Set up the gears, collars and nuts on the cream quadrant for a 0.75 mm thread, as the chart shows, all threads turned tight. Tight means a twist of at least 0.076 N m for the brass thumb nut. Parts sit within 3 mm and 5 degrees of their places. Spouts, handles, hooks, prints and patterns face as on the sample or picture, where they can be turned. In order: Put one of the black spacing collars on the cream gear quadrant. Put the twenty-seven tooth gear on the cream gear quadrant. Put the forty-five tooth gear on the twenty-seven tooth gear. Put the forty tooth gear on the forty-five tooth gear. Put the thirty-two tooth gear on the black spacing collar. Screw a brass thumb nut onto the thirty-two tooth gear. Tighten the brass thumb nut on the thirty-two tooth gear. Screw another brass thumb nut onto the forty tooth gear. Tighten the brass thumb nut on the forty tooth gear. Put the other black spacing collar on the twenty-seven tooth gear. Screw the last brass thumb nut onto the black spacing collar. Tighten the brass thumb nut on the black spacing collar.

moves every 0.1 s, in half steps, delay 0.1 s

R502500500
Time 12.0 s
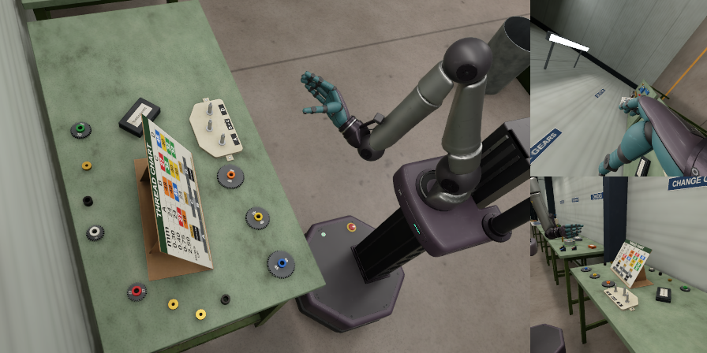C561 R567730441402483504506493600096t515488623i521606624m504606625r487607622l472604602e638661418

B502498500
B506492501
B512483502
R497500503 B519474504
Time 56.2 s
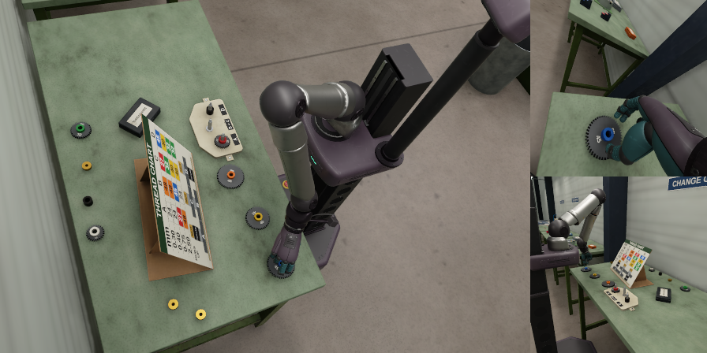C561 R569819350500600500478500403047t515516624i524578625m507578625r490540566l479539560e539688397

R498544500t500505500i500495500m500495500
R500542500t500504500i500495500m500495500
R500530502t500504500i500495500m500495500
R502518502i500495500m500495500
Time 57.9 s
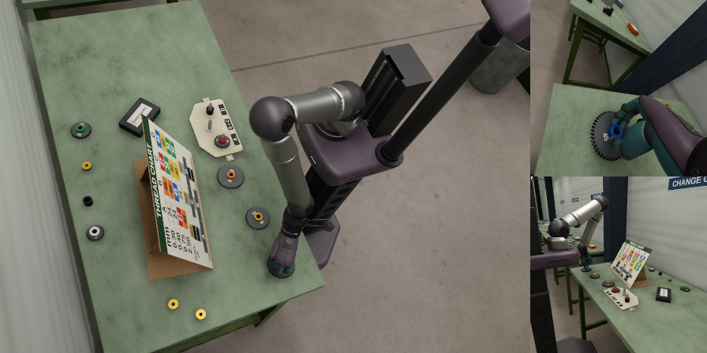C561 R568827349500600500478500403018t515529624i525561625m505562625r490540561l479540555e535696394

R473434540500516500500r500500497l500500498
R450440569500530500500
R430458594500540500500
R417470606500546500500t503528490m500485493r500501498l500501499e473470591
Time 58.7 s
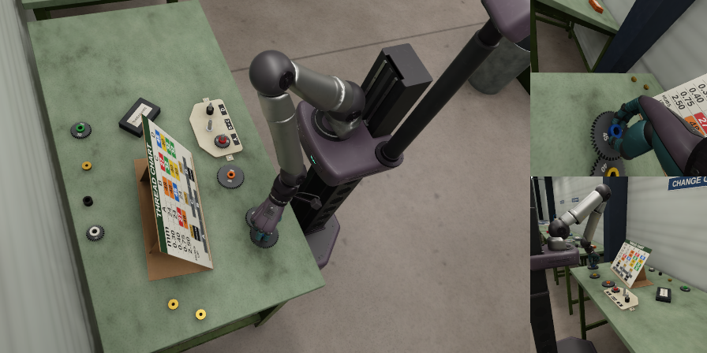C561 R549815374500600500444500417018t515529624i525561625m506562625r490541557l479541552e531682419

R417482618500550502500
R423482621502550500500r500502499
R425482623502550500500
R430482626502550500500
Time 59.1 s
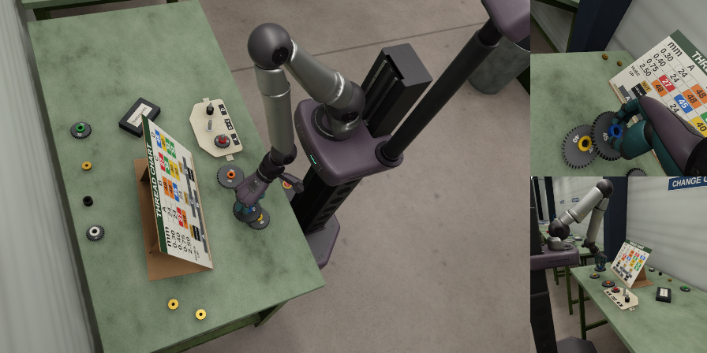C561 R535812393500600500423500436018t515528624i524561625m506562625r490543556l478542551e532677435

R432480627500550502500e525474593
R438480629500550502500
R442482630500550500500
R445482633500550500500
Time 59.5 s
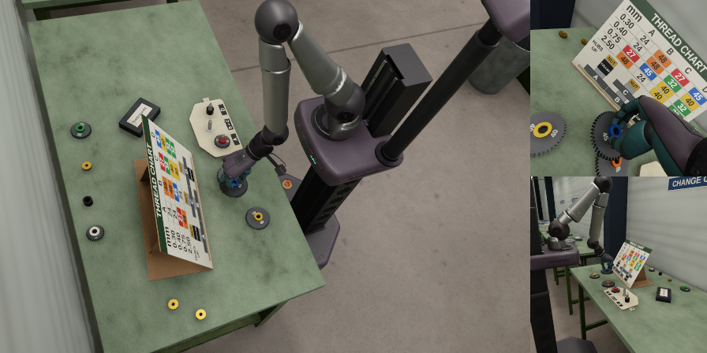C561 R524809413500600499408500460018t515528624i524561625m506562625r490543556l478542551e536673450

R449482633500550500500
R453480636502550500500
R455480636502548500500
R457480637502548500500
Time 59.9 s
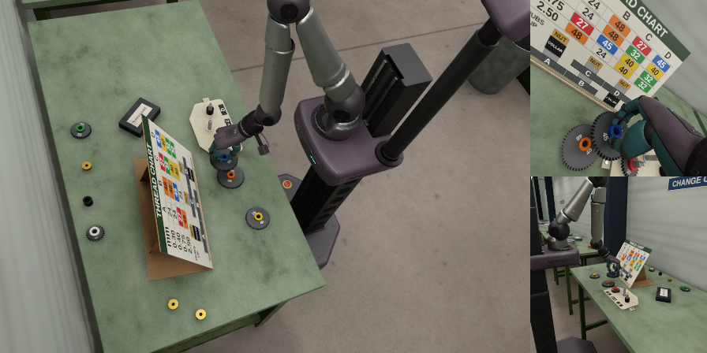C561 R515807435500600500401500488018t515528624i524561625m506562625r490543556l478542551e543669460

R458482639500550500500
R459482633500550500500e535488534
R463484626500550500500e526492525
R470494605502542500500
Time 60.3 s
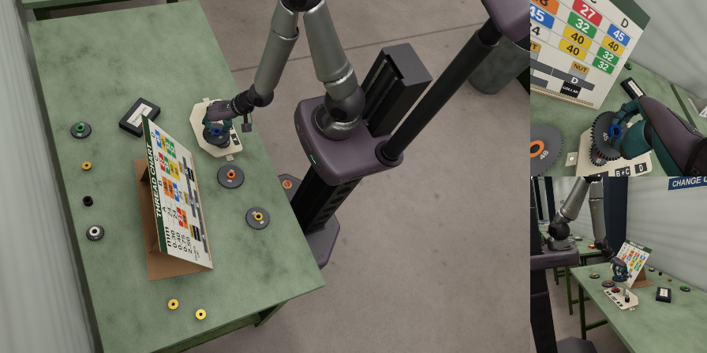C561 R508804457500600499401500516018t515528624i524561625m506562625r490543556l478542551e549666466

R479512576
R488520545502514500500
hold
hold
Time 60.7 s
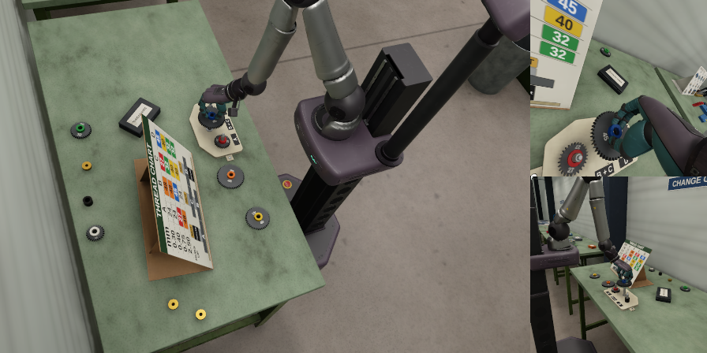C561 R504806470500600500405500531018t515528624i524561625m506562625r490543556l478542551e547669469

R502498502
hold
hold
R502506500500504500500
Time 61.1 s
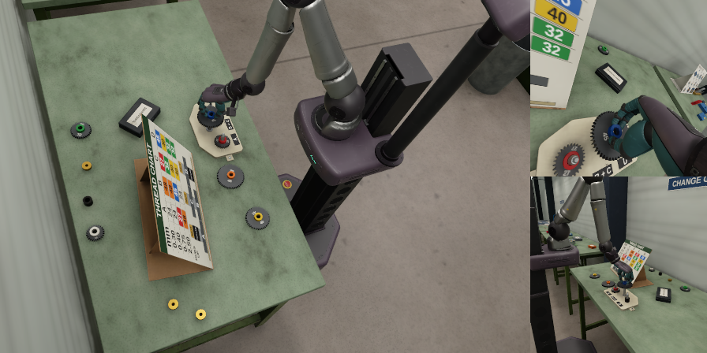C561 R504807470500600500405500531018t515528624i524561625m506562625r490543556l478542551e547669469

R502514498500508500500
R502522498
R502526498
R502530500t504528489i497486495
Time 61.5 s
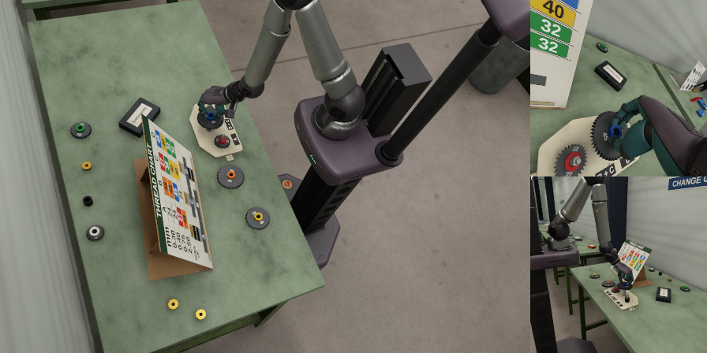C561 R504810470500600500406500534018t515528624i524561625m506562625r490543556l478542551e543672469

R502534500
R502540500
R504542501
R502540500
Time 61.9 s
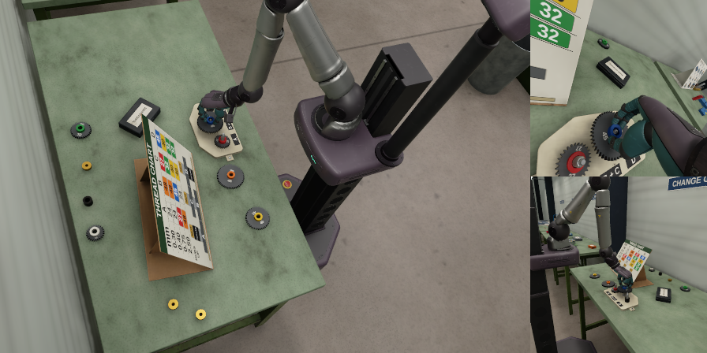C561 R504817470500600500406500534018t516528624i524561625m506562625r490543556l478542551e538678472

R502532500
R502526500
R502522500
hold
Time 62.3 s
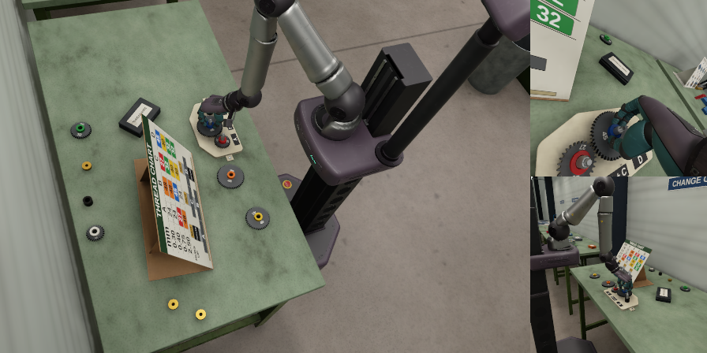C561 R504822470500600500406500534018t517528624i524561625m506562625r490543556l478542551e534684474

R502506500
hold
Rt501528489
hold
hold
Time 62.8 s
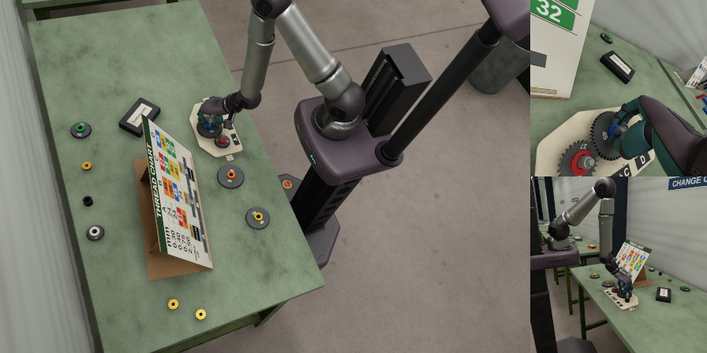C561 R504823470500600500406500534018t517528624i524561625m506562625r490543556l478542551e533685474

R502498498t500515496i498493498m500493497
Rt501500500i500499500m500499500
Rt500498500i500502500m500502500
R502498500t500496500i500504500m500504500
Rt499493500i500509500m500510500r500499502l500499501
Ri500509500m500509500r500496504l501497503
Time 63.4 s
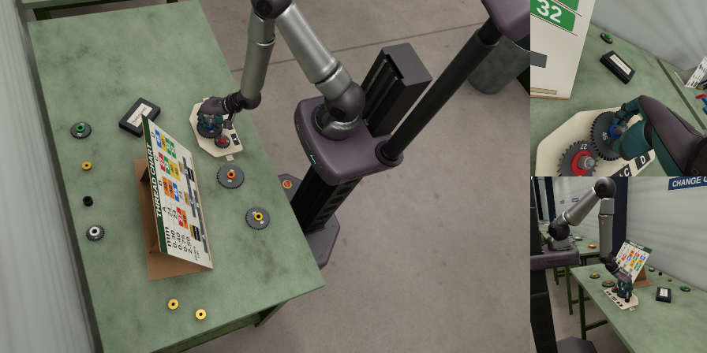C561 R504823470500600500406500534026t517524624i524565625m506565625r490543556l478542551e533685474

Rt499498500i500505500m500505500r500499505l501498505
Rt499501500r500499503
R502486500t499495500i500507500m500506500r500501504l500500502
R502464498l500500502
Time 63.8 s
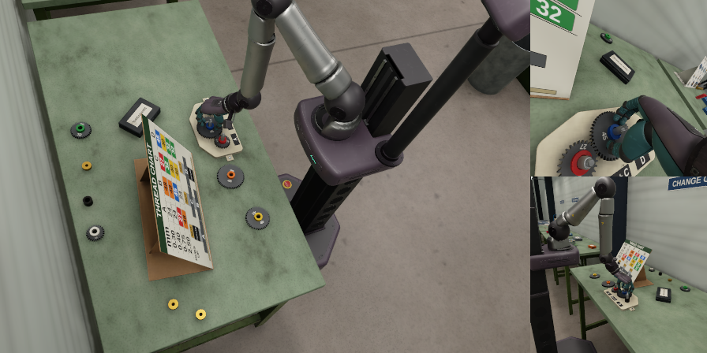C561 R504823470500600500406500534036t516521624i524572625m506572625r490541561l479539556e533684474

R502436498m500505500r500501503
R505414497r500500502l500500502
R506410487500496500500
R511424469500486500500r500499501l500500502
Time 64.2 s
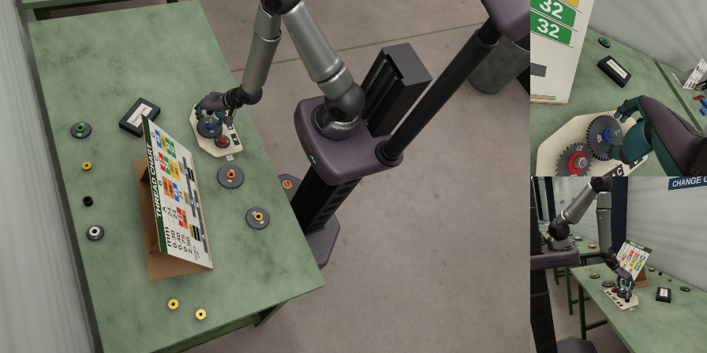C561 R504813470500600500406500534048t515515624i524579625m506578625r490541564l478539558e542673469

R515452446500474500500r500499501e547458484
R521478424500462500500l501500501e523482496
R523498413498456500500r500499501e502500500
R526506405498452500500r500500501e488508498
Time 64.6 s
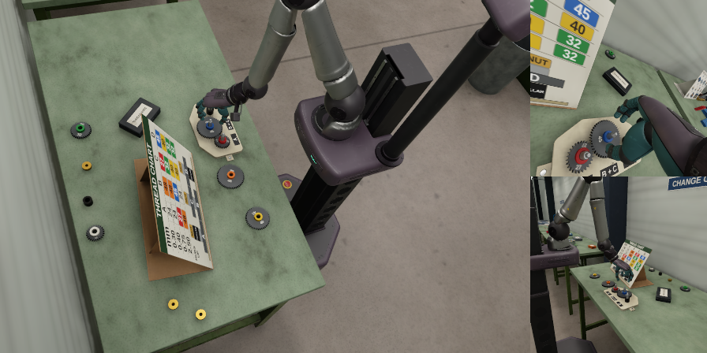C561 R506805461500600501402500520049t515515624i524579625m506579625r490540565l479539560e548667466

R527510401498450500500e481512495
R527510399500450502500e477514490
R529510401500450502500
R532510404500452500500
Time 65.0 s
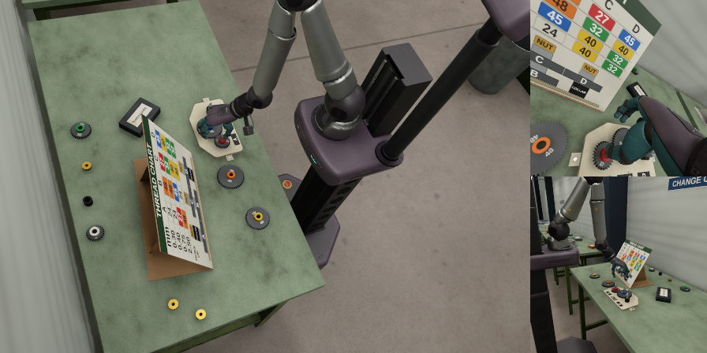C561 R510807445500600500400500492049t515515624i524579625m506579625r490540566l479539560e544669465

R536510407498452500500
R540510409498452500500
R543510412498450500500
R547510413498450500500
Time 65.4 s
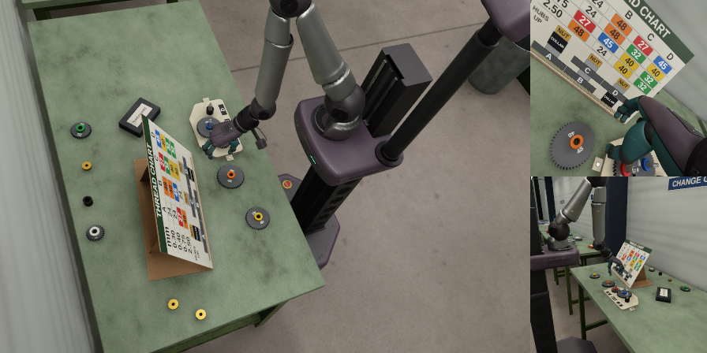C561 R516809430500600500406500466049t515515624i524579625m506579625r490540566l479539560e540672461

R551510415500450500500
R554510418500452500500
R560510421500452500500
R564510421498452500500
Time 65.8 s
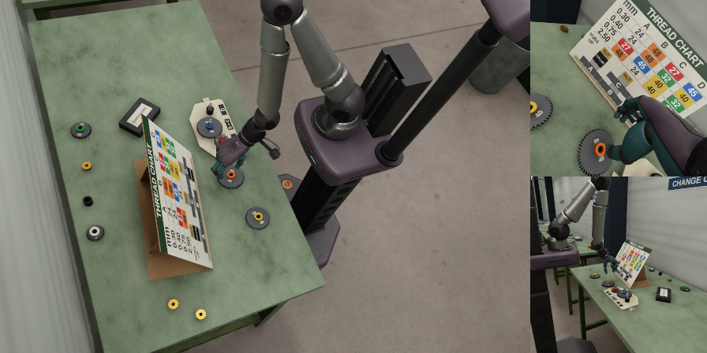C561 R524811416500600501419500441049t515515624i524579625m506579625r490540566l479539560e535675455

R567510424498452500500
R569510424498452500500e470526461
R571510427500450500500
R571510427500450500500
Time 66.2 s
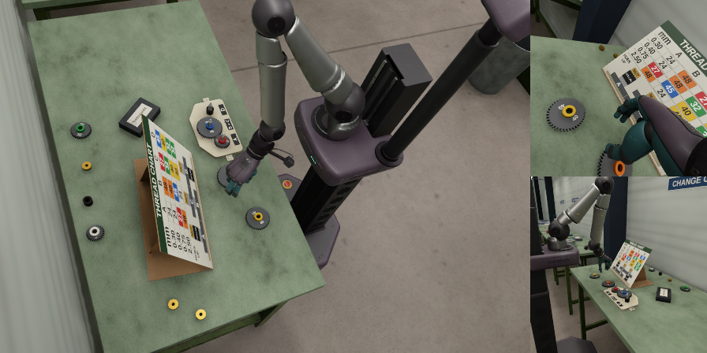C561 R535812403500600500438500421049t515515624i524579625m506579625r490540566l479539560e531678448

R568510432500450500500
R563512440498452500500
R551518450498462500500
R539528464498476500500
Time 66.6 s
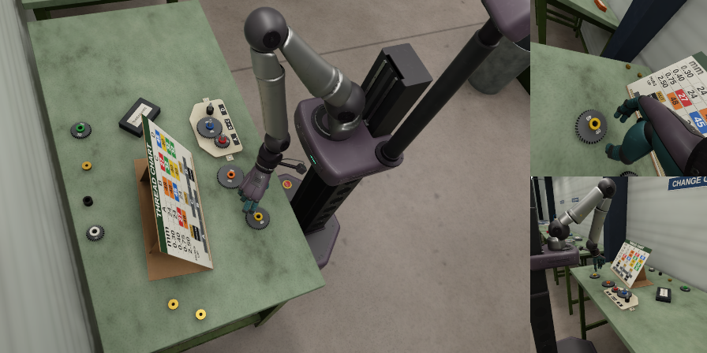C561 R545814392500600500463500407049t515515624i524579625m506579625r490540566l479539560e528682440

R526530478
hold
R507508497
hold
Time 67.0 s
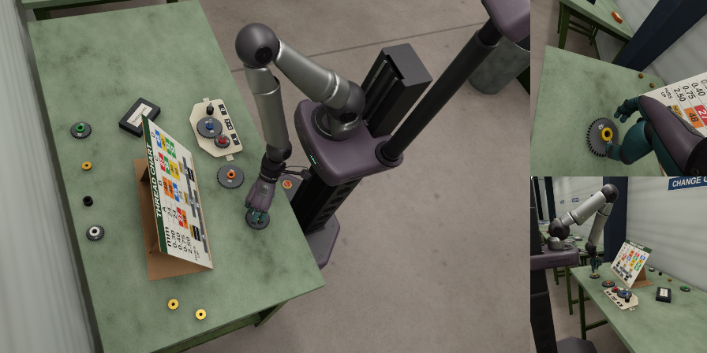C561 R549819388500600500470500405049t515515624i524579625m506579625r490540566l479539560e524687435

hold
R500518502t500505500i500495500m500495500
R498534502
R500546502t500505500i500495500m500495500
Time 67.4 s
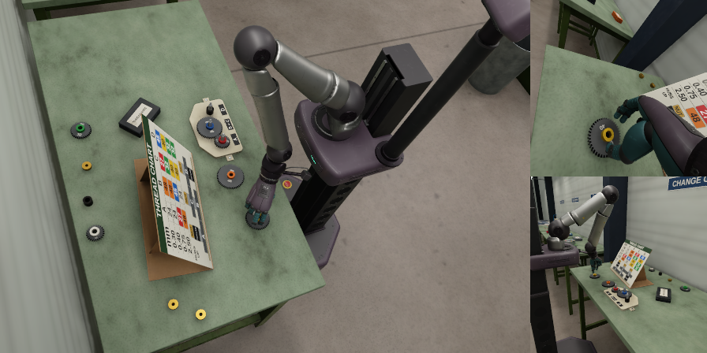C561 R549821388500600500469500405042t515518624i524575625m506575626r490540566l479539560e522690434

R500544502t500504500i499495500m500495500
R502532502t500504500i500495500m500495500
R502518502t500504500i500495500m500495500
R502508502t500504500i500495500m500495500
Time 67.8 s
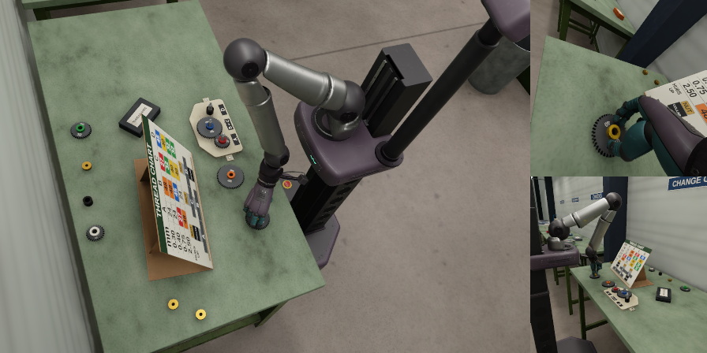C561 R549827388500600500469500405031t515523624i524569625m506569626r490540566l479539560e518697432

R502504502t500504500i500495500m500495500
R502504502t500505500i500495500m500495500
R502506500t500505500i500495500m500494500
Rt500503500i500497500m500499500
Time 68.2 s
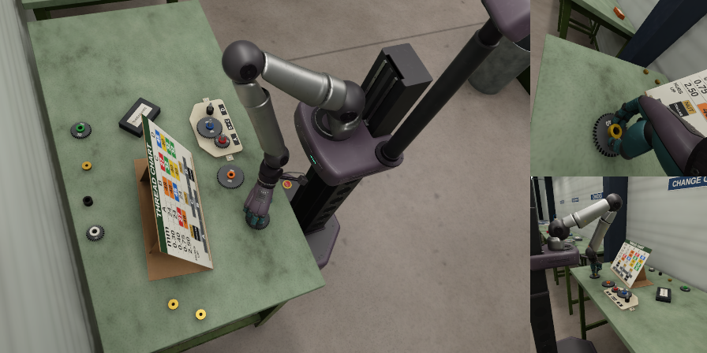C561 R549827388500600500469500405023t515526625i524564626m506564626r490540566l479539560e518698432

Rt501511497i499495498m500495497r500500499l500500499
R502506502t502522493i498491497m500491496r500500497l500500497
Rt503530489i498487495m499486494
Rr500500497l501500497
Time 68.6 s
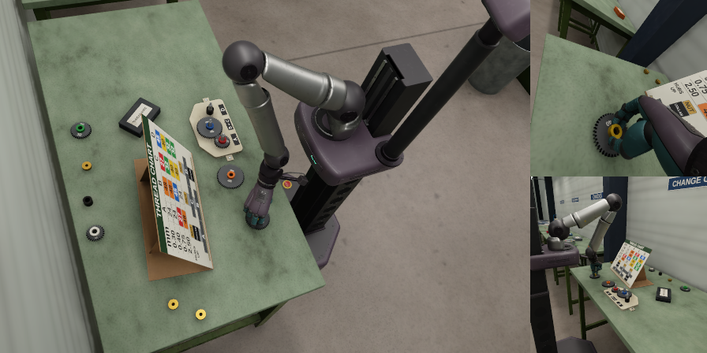C561 R549828388500600500470500405020t515528624i524563625m506563625r490540564l479539557e518698432

Ri498486495m499486494r500500497l501501497
R500490502r500500497
R500466502i497487496r500500497l500500498
R492444513500506502500t502524492i497489497m500487495r500500497l500500498
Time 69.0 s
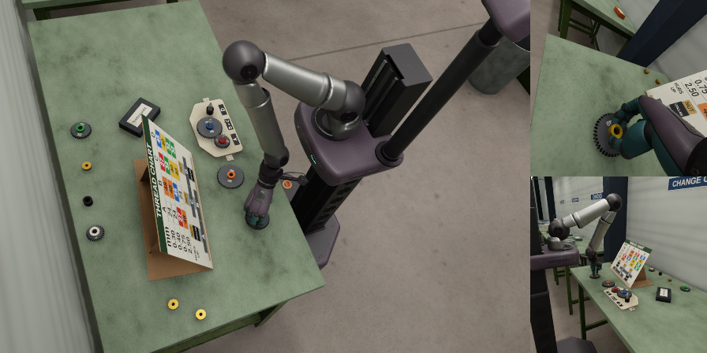C561 R549827388501600500469500405018t515529624i524561625m505563625r490540560l479540554e519696432

R479434529500516502500t502526491i498489496m500486494l500500498
R463442551500528500500t503527490i498487495m500485493r500501498l500501498
R446458570500538500500e534448585
R435470582500546500500r499501498l500501499
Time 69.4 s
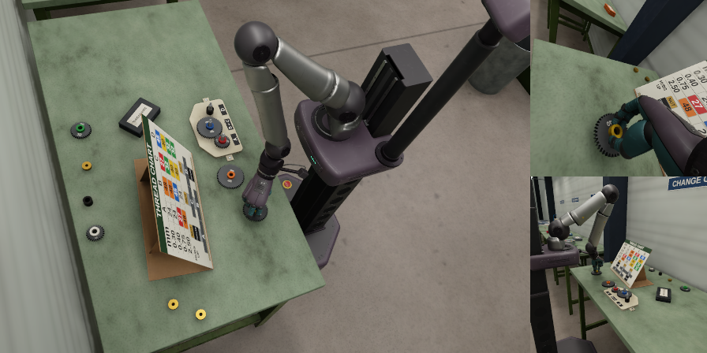C561 R544817394500600500458500409018t516529624i524561625m505563625r491541558l479541552e525685441

R431476588500548500500
R430478590500550500500
R430480590500550500500t502527490r500502499l500501499
R430480590500550500500
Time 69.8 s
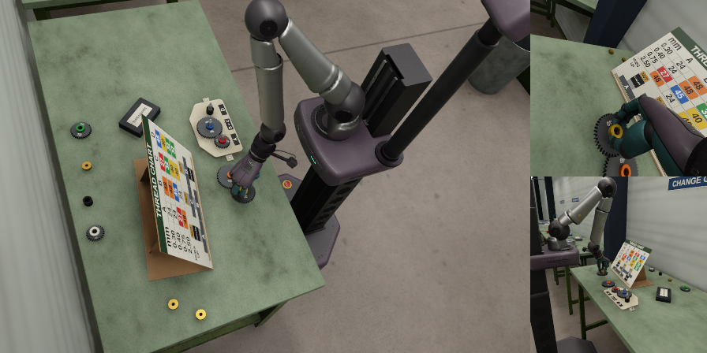C561 R532814408500600500435500424018t516529624i524561625m505563625r490542556l478541551e531679455

R432480588500550500500
R435480586500550500500
R439480583502550500500
R444482582502550502500
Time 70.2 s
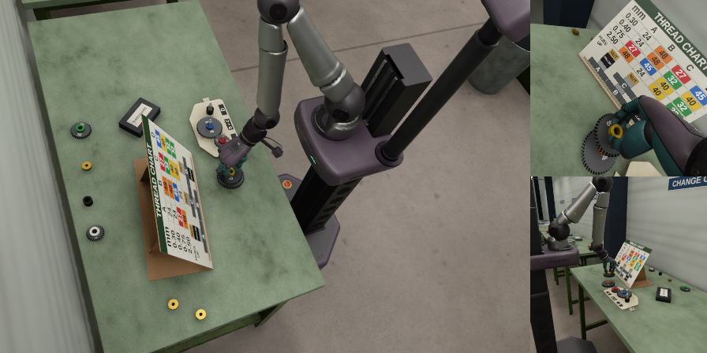C561 R521811422501600500416500446018t515529624i524561625m505563625r490543556l478542550e537675462

R448482579502550502500
R454482580500548500500
R456482580500546500500
R456480590500544500500
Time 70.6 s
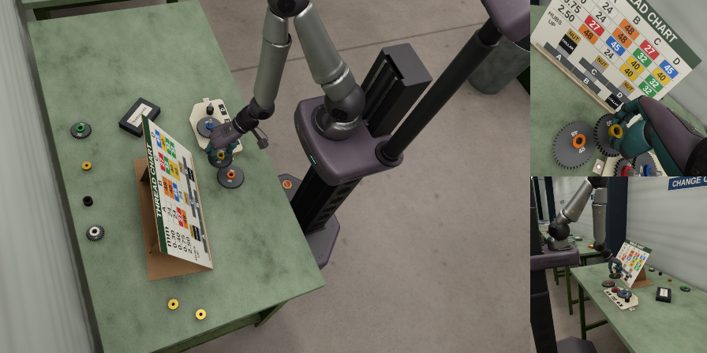C561 R513809435500600500404500471018t515529624i524561625m505563625r490543556l478542550e542671464

R456480604502546500500e536482526
R462478615502546500500e539482531
R474478621500548500500e538482527
R485480613500550500500e532484514
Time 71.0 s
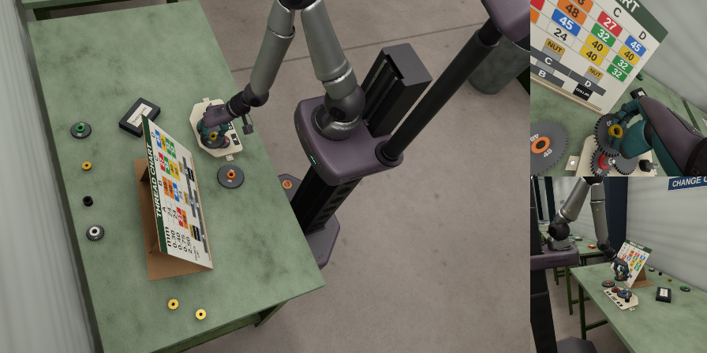C561 R506806453500600500400500496018t515529624i524561625m505563625r490543556l478542550e548668469

R491484602500550500500e522488502
R494496582502542500500
R496510562502526500500t501527490
R498518538
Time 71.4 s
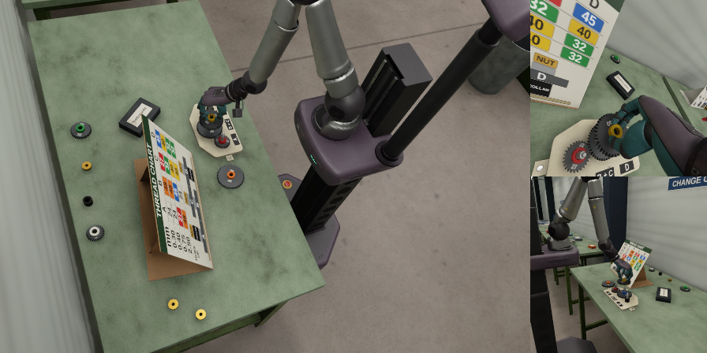C561 R504805468500600500402500521018t515529624i524561625m505563625r490543556l478542550e550667470

R501514520
hold
hold
hold
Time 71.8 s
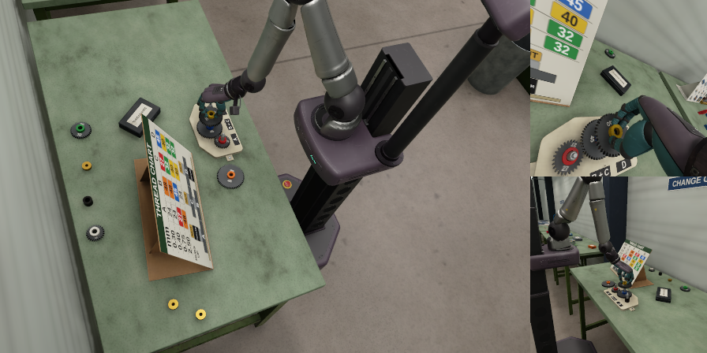C561 R504807470500600500402500522018t515529624i524561625m505563625r490543556l478542550e548669472

R502506498
R503514496500498500500
R503522496
R503524496
R502526498
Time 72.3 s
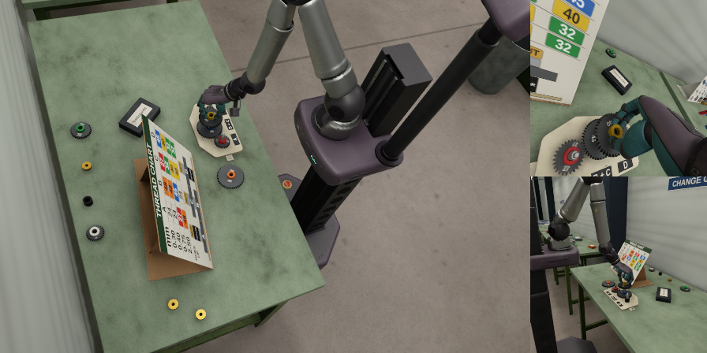C561 R504810470500600500402500521018t515529624i524561625m505563625r490543556l478542550e546672474

R504528499
R504528501
R502526500
R502524500
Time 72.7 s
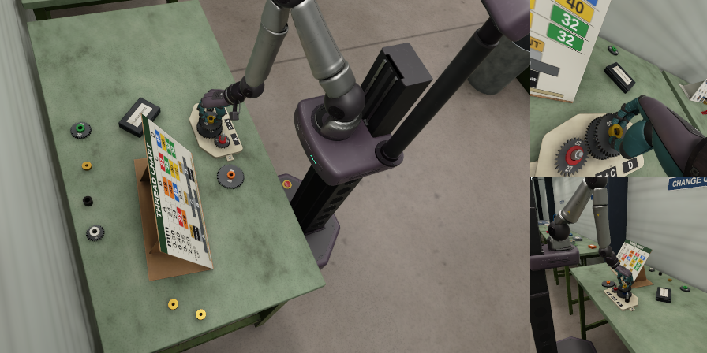C561 R504814470500600500402500521018t515529624i524561625m505563625r490543556l478542550e541676476

R502520500
hold
R502506500
hold
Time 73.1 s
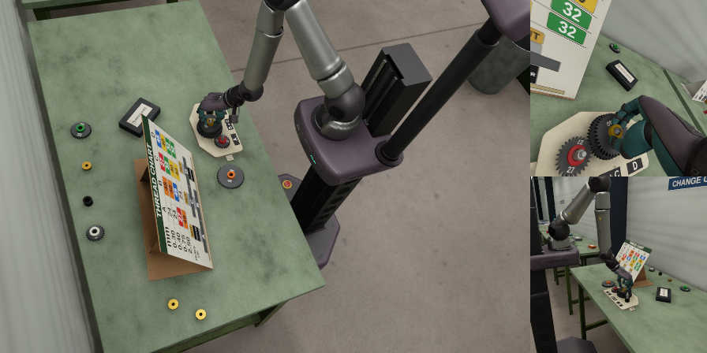C561 R504818470500600500402500521018t515529624i524561625m505563625r490543556l478542550e539679477

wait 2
Rt501514496i498494498m501492497
R502498500t500501500i500500501m500499500
Rt500498500i500502500m500502500
Rt500497500i500504500m499504500
Rt500494499i500509499m500508499r500499502l500499501
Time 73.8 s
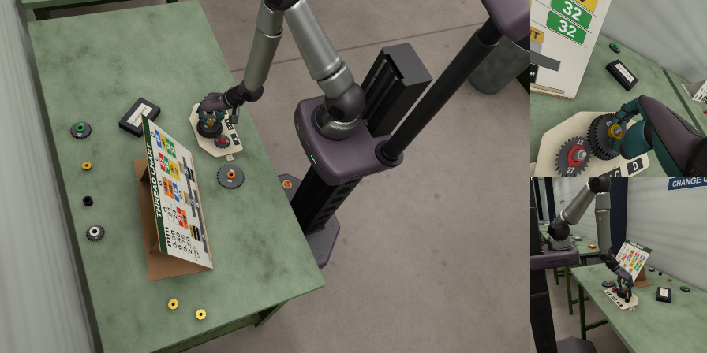C561 R504818470500600500402500521023t515526624i524563625m505565626r490543556l478542550e539679477

Rt500494500i500510500m501507500r500497503l501498505
Rt500497500i500506500m501504500r500498506l500499504
Ri500501500r500499504l501498504
R502486498t501493500i500507500m500507500l500499504
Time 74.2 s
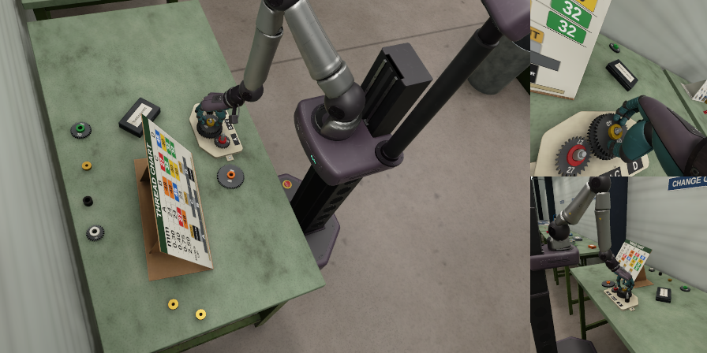C561 R504818470500600500402500521036t514521624i524572625m506572625r490540560l478540555e539679477

R502464498r500500502l501499504
R491442494500498502500r500500502
R467428488500496502500t500498500r500500502
R439444478500494500500m501501500r500500502l500500501
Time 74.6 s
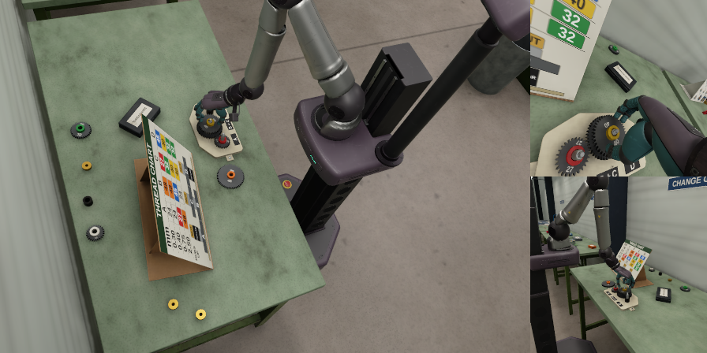C561 R504812469500600500402500521050t515514624i524579625m506579625r490540563l479539559e544673473

R410474467500492500500r500500502
R391506459500490500500r500500502
R380522455500488500500
R380528455500488500500
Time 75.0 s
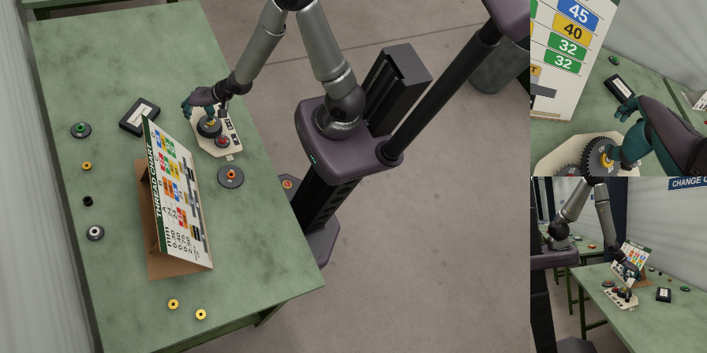C561 R489808464500600500401500516050t515514624i524579625m507579625r490540566l479539559e540673466

R382528454500488500500
R395524458500490502500
R414520467500492502500
R441514478500494502500
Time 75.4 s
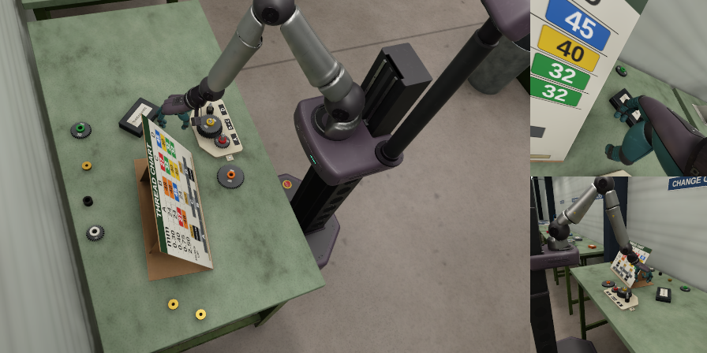C561 R470813457501600500400501510050t515514624i524579625m507579625r490540566l479539560e531681460

hold
R489502494
hold
hold
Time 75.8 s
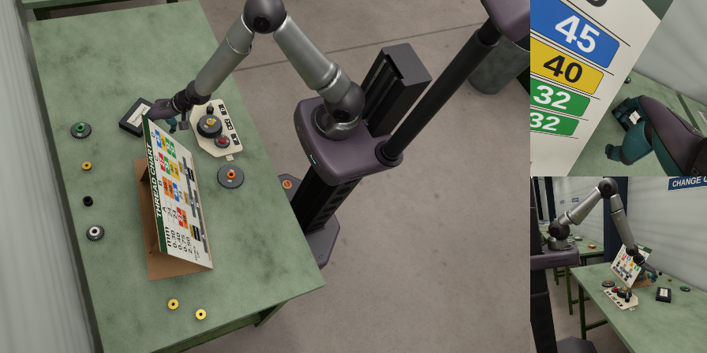C561 R464814455500600500400500508050t515514624i524579625m507579625r490540566l479539560e529683459

hold
B500496500
B500484501
B500467502
B500453502
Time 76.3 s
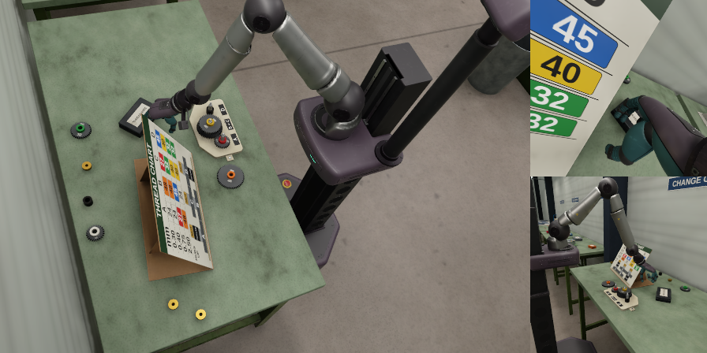C561 R463814457500600500400500507050t515514624i524579625m507579625r490540566l479539559e527683464

B500448502
B500452502
B500463502
B500480501
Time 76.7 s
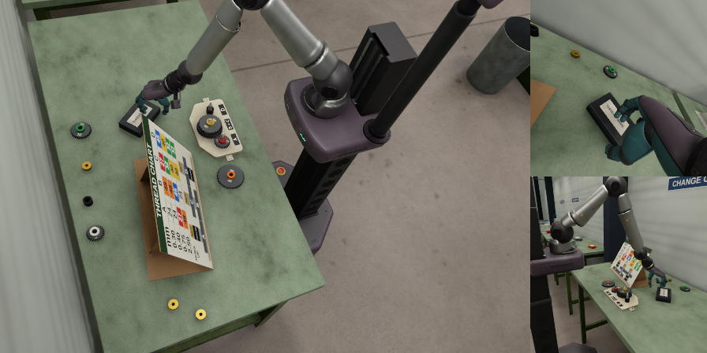C561 R455815477500600499400500507050t515514624i524579625m507579625r490540566l479539560e519683482

hold
hold
hold
hold
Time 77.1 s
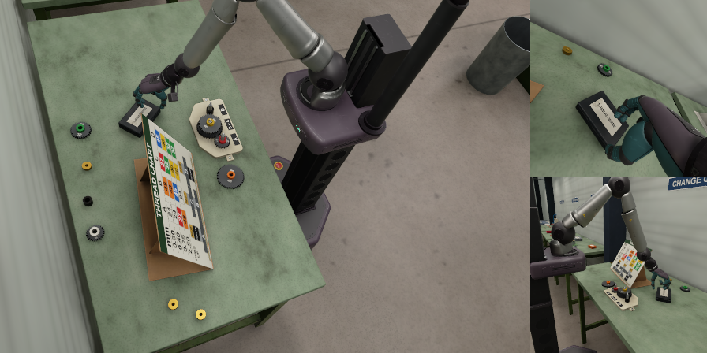C561 R454814478500600500400500507050t515514624i524579625m507579625r490540566l479539560e519683483

hold
R502500502
hold
hold
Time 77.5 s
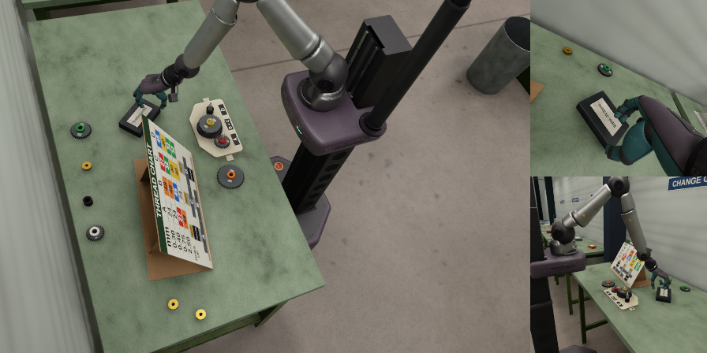C561 R454814479500600500400500507050t515514624i524579625m507579625r490540566l479539560e519683483

R483498493500498500500t500501500m500499500
R462498485500496500500
R432498474500494500500
R409500464500492500500
